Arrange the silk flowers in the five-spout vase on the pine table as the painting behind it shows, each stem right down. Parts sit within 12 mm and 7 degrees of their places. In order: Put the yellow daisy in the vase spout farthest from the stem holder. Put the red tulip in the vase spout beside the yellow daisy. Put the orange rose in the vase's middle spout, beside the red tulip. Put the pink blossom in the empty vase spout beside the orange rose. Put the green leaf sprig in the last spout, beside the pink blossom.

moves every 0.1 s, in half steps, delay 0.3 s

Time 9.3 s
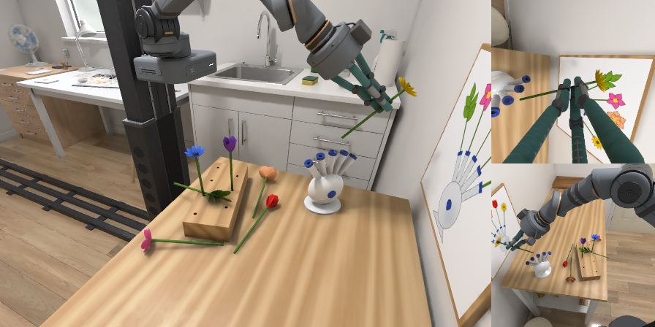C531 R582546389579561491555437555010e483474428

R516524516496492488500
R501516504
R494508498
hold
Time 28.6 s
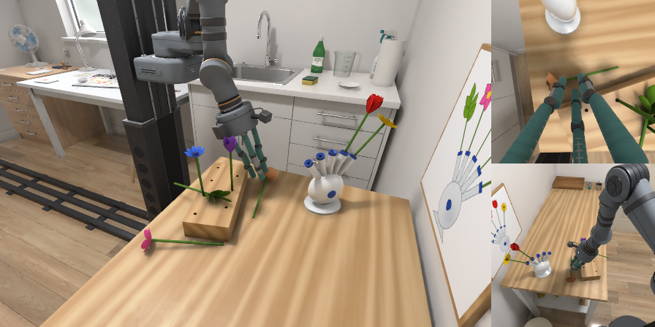C531 R510599401536593489515483403030e481472419

R513534500
R518542498500502500500
R518542498
R511530498
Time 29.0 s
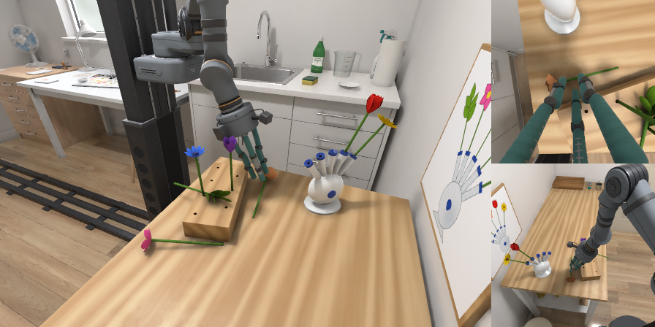C531 R511600401536593489515483403030e482474419

R507516498
R503506497
hold
hold
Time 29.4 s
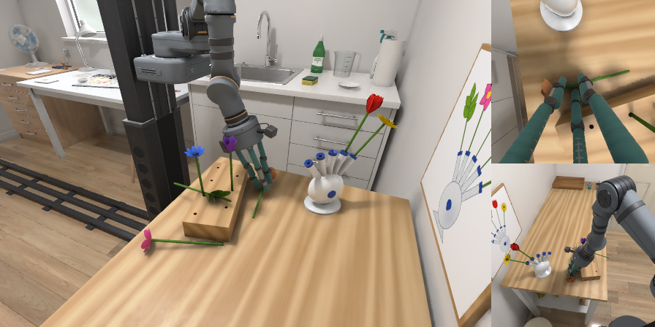C531 R514609401536593490514483402030e485482417

R503506499
R503510499
R505510498500500500480
R505510498
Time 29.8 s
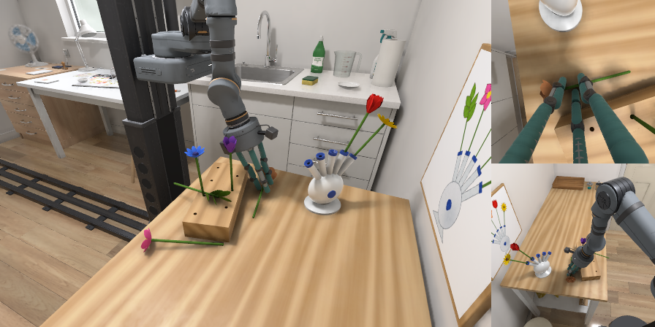C531 R514609401536593489514483402029e486483417

hold
hold
hold
hold
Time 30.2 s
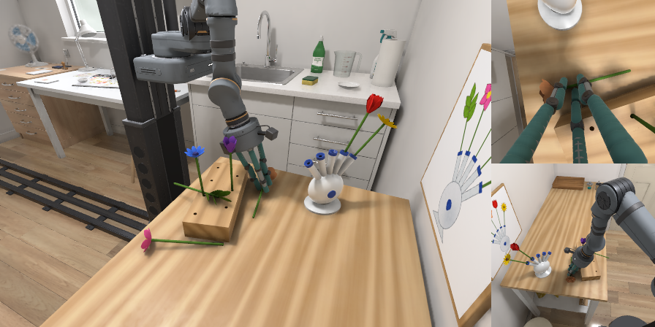C531 R514610400535593489514484402017e486483417

hold
R500500500500500500497
hold
hold
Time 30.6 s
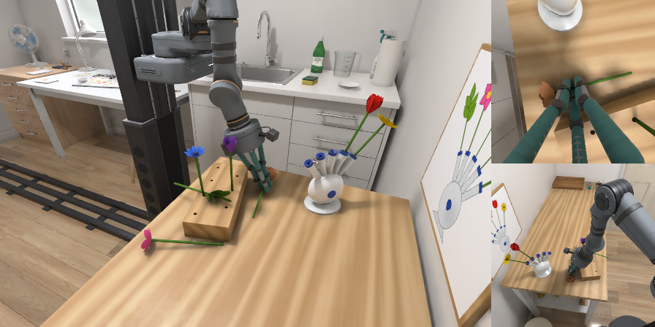C531 R515610400536593489514483402011e486484417

hold
hold
R502476501501500498500
R508448503501502496500
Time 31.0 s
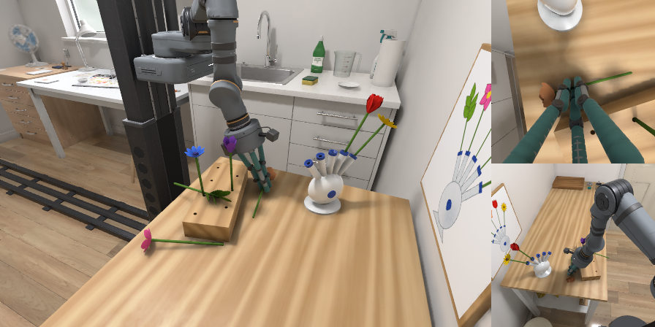C531 R515611400536593489514483402010e486484417

R518422509508506490500
R531406515514508484500
R539398516518510479500
R543398515521512476500
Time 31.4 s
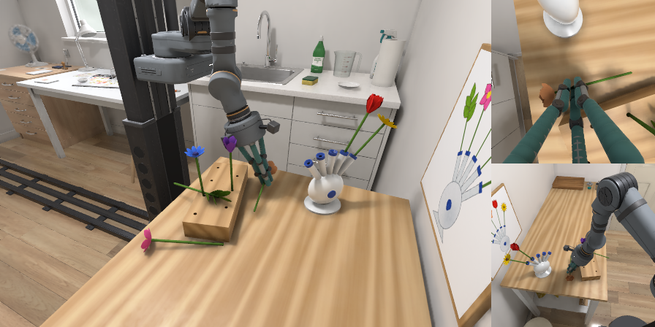C531 R516603401538592489512484402010e485479419

R545402516524514474500
R546406514526514473500
R545412510528512474500
R543416505530512475500
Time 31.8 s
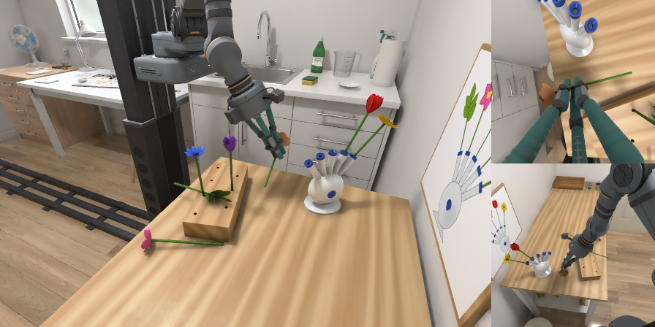C531 R526579404552585497500497400010e479461425

R540420499530512475500
R539426497530510475500
R539432492532510475500
R536438487532510475500
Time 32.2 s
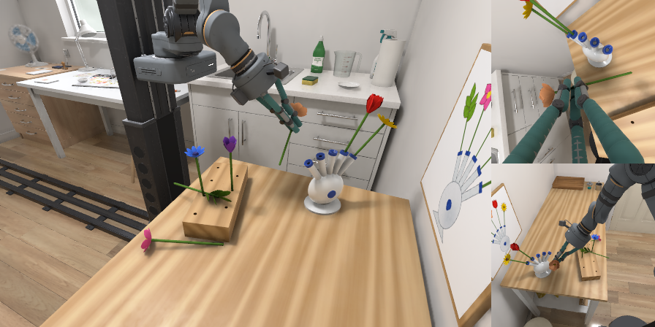C531 R534563405565575506492515401010e475456427

R533446484531508477500
R532450482531506479500
R529454478531506479500
R528460474533506480500
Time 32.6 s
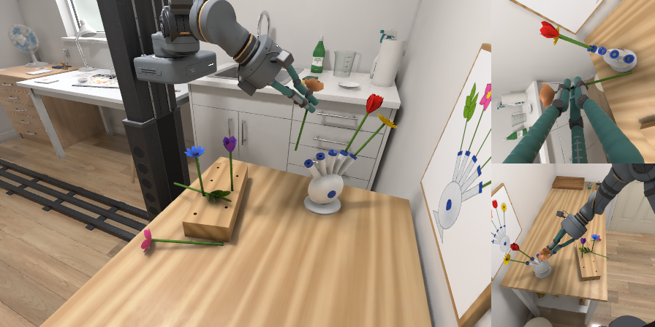C531 R543547402579559517489541409010e471457423

R526466469533504480500
R523472466533504480500
R521478465534502480500
R520484460534502482500
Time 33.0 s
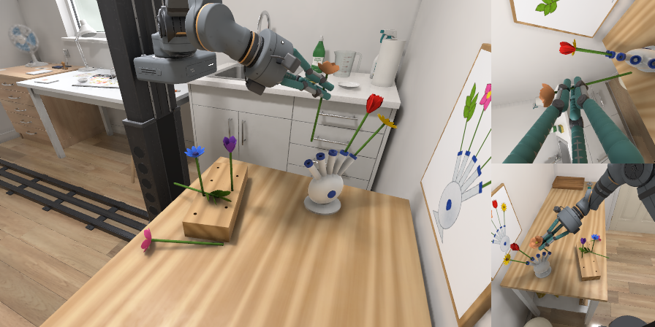C531 R549539398587544525492560420009e470462418

R517494457531502483496
R514500460529500485509
R510506472521500488500
R507512481511502493500
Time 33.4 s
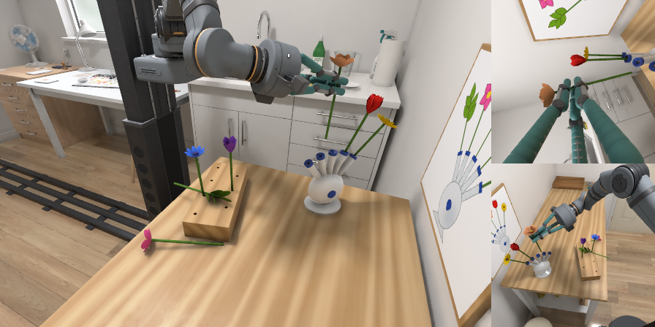C531 R554535388592523533502580440009e471480406

R503512492503502497500
R501508498
R500506500
R500502500500500500500
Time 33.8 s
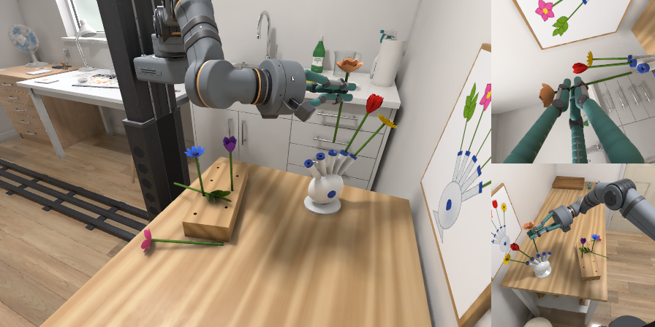C531 R555537384593513535507586449010e471492402

hold
hold
hold
R503514499
R505526498501500503500
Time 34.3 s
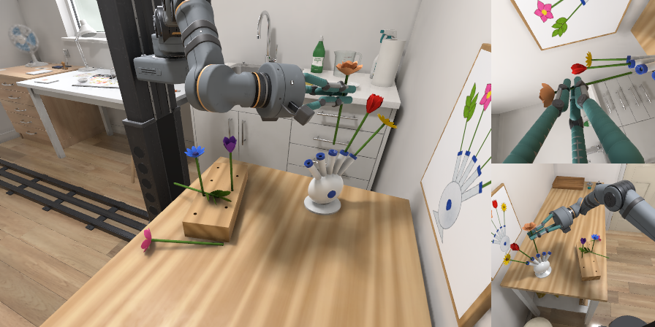C531 R555538384593513535507586449010e471492402

R505532498
R501532498
R498536499
R498542499
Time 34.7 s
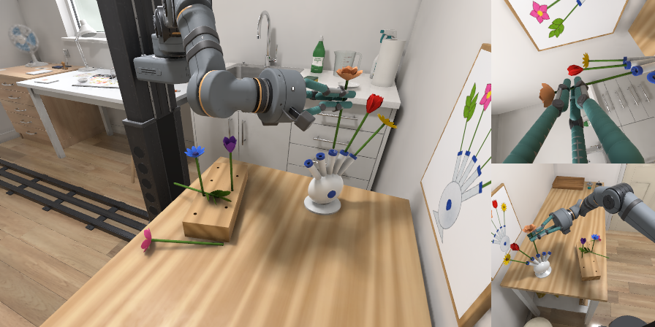C531 R556541384593514535506586450010e472495402

R500550500
R500550500
R500538500
R500524500
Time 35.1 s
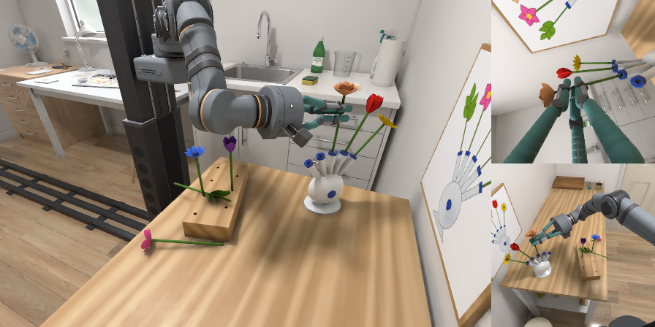C531 R556551384593514535506586450010e472504401

R500512500
hold
hold
hold
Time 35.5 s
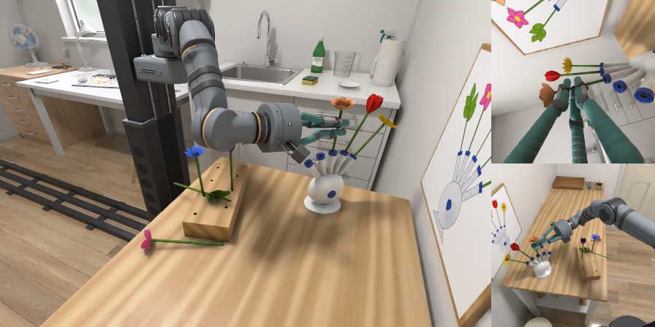C531 R556557384593514535506586450010e472509401

R500500500500500500520
hold
hold
hold
hold
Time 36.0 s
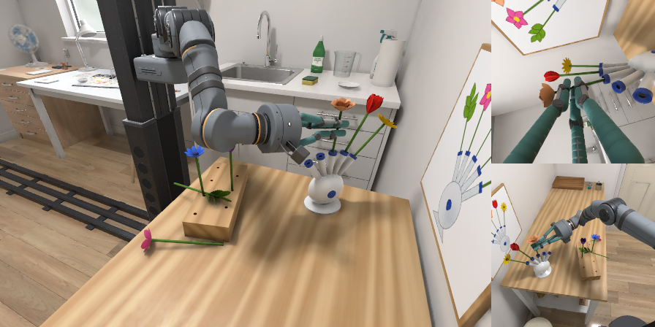C531 R556557384593514535506586450013e472509401

hold
hold
hold
R479500488
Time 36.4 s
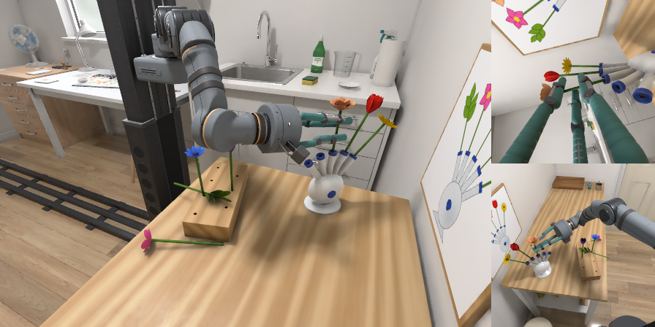C531 R556557384593514535506586450030e472509401

R454500475499502504500
R430504452495504513500
R418506437491506525500
R416510432489510530500
R418516433488510534500
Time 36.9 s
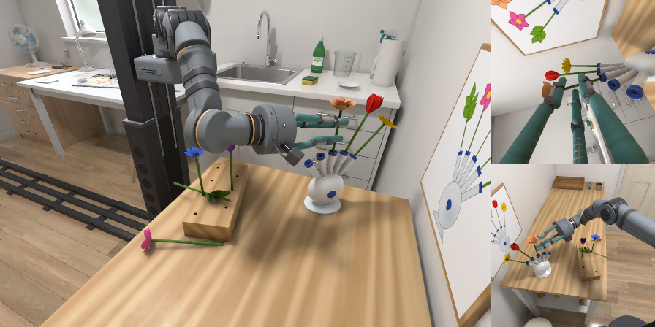C531 R549557380593516534504586449030e466508399

R418522437485510535500
R417526441485512535500
R416528449488512534500
R414530455488512534500
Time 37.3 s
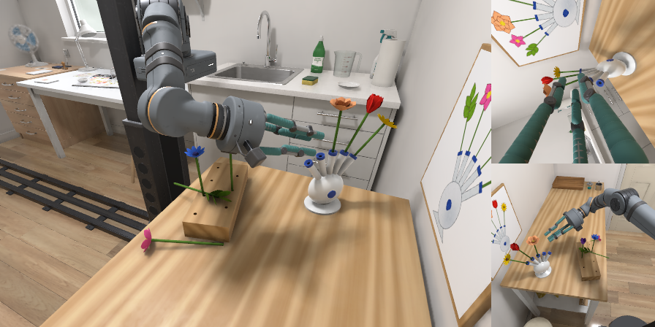C531 R531560366588539526481580443030e456500397

R412536461487512536500
R411540464485512535500
R409544470485510535500e478462507
R407546476487510536500
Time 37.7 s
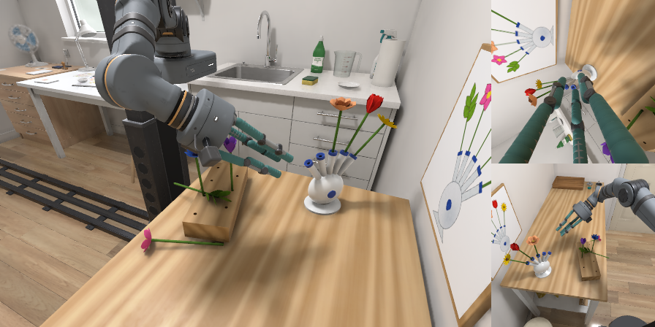C531 R512566355577562513457566439030e450492397

R402550483488512534500
R403554487486512533500
R405556494486512533500
R403558498488512534500
